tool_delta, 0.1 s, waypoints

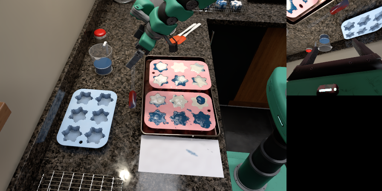R -29 541 666, -51 85 14, -25 1 -97, 110. Camera 1656, 0 76 65, 100 0 0

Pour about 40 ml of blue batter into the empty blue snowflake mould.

R485477521501494500500
